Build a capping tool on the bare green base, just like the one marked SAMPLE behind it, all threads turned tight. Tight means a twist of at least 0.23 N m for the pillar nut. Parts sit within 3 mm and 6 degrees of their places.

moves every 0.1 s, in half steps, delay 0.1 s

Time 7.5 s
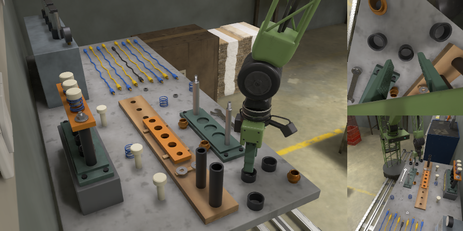C532 R543639410500600500466500406053e586468395

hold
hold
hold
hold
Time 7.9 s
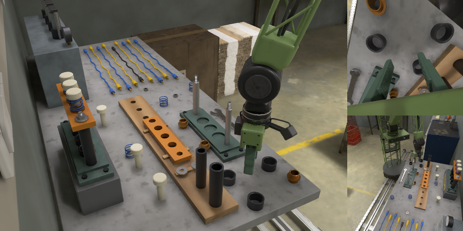C532 R544640409500600500466500406053e585469396

R499484501500490500500
R497466500500478500500
R494450497500470500500
R487448496501466499500
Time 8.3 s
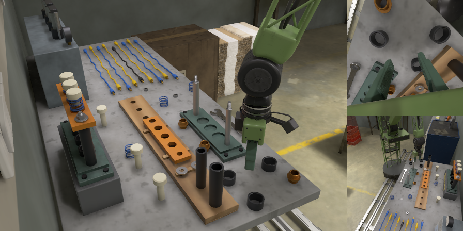C532 R543635409500600500476500403053e587467395

R474452495501464499500
R463464493500464500500
R456490492500464500500
R454514491500464500500
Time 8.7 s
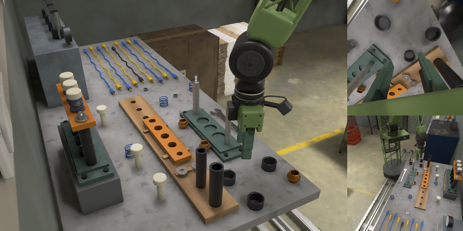C532 R537626408500600500503500400053e592462391

R461538492500464500500
R476550497500464500500
R487554499500464500500
R493554499500468500500
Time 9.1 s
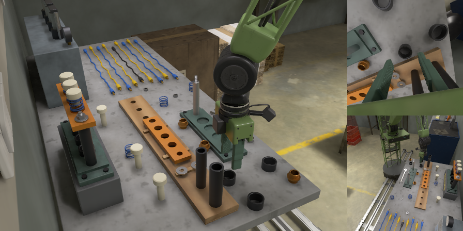C532 R530634407500600500530500405053e584468391

R499542499500478500500
R500530500500490500500
R500514500
hold
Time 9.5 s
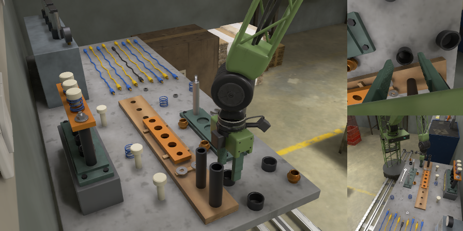C532 R530642407501600500542500409053e578475392

hold
hold
R500506500
R500510500
R500512500
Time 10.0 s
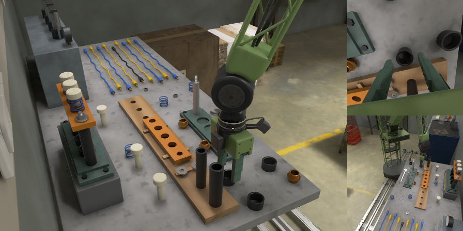C532 R530644407500600500542500409053e577476392

R501510501
R501512501
R500512500
R500512500
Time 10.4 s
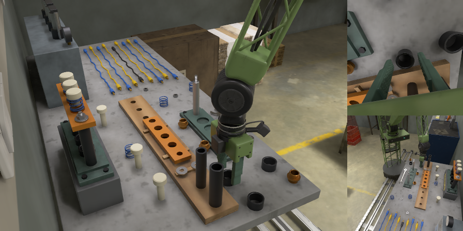C532 R530646407500600500542500409053e576477393

R500510500500500500476
R499508501
hold
hold
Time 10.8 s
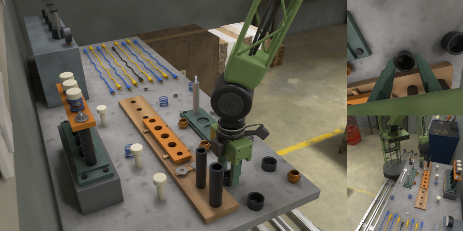C532 R530648407501600500542500409044e575479393

hold
hold
hold
R500482500
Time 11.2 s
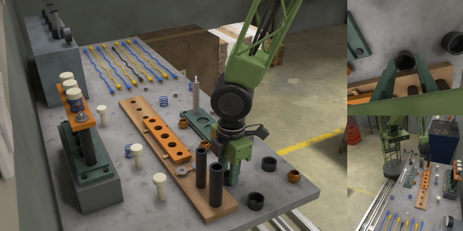C532 R530648407500600500542500409038e575479393

R500460500500504500500
R503430500500510500500
R501410501500516500500
R499396507500520500500
